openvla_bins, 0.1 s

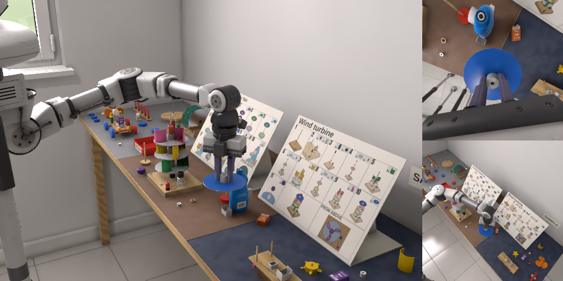R 37 100 1241, 0 94 35, 92 13 -36, 23. Base. Camera 698, 0 -94 -35

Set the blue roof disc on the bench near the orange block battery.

134 144 123 128 132 131 42 128 128 128
